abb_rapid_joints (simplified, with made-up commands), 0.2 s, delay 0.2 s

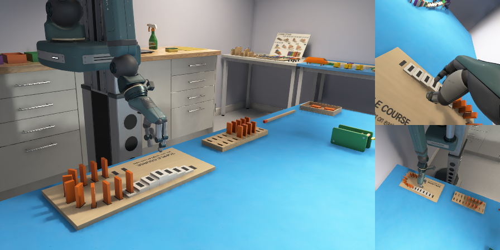R joints -88 49 125 -32 0, 58 474 97, 0 2 -100, 3 100 2, 18, tips 15 24 124, 15 69 126, 6 44 74. Torso joints 722. Base. Camera 591 1121 433, -68 -67 -31, -71 71 2
MoveAbsJ [-88.4,48.7,124.9,-31.7,0.2], v10, fine, tool0;
g_MoveTo 17.5;
Set_thumb [15.4,23.8,123.9];
Set_index [15.4,69.1,125.5];
Set_middle [6.4,43.5,74.0];
Set_torso [721.8];
Set_base [0.0,0.0,0.0];

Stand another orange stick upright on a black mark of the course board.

MoveAbsJ [-88.4,48.8,124.8,-31.7,0.1], v300, fine, tool0;
g_MoveTo 18.0;
Set_index [15.2,68.6,125.5];
Set_middle [6.4,43.7,73.7];
Set_base [-115.6,0.2,-0.2];
